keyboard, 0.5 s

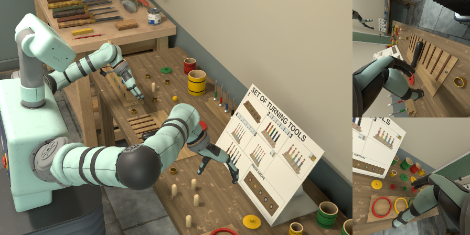R 112 880 957, 0 100 0, 97 0 -26, 81, tips 13 -10 103, 18 89 104, 3 90 105. L -156 1030 1610, 47 85 21, -40 -1 92, 42, tips 12 -12 104, 20 -67 106, 6 -66 105. Base. Camera 1146, 0 58 81, 100 0 0

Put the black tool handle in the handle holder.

L> d72 f11 s79 k8 j18
